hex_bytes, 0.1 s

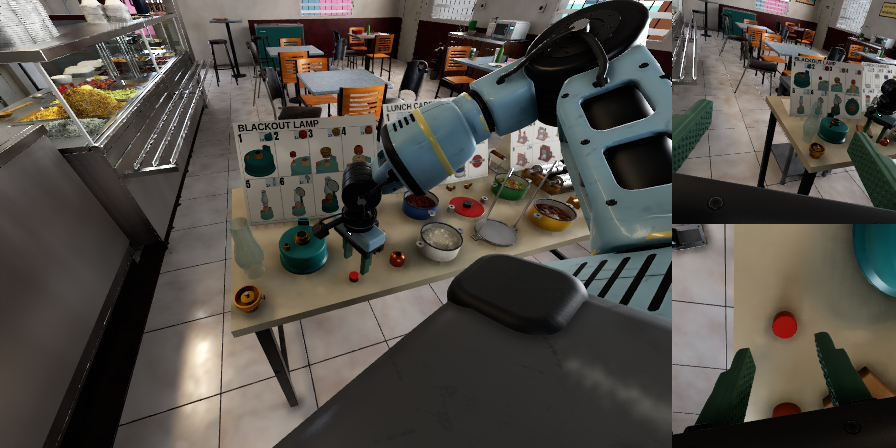R 47 462 381, 1 100 0, -60 0 80, 50. L -425 148 -125, 9 7 99, 99 4 -9, 110. Base. Head -36 42. Camera 1371, 0 67 74, 100 0 0

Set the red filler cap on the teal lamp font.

8008008008008008008CC800800800800800800000800800800800800
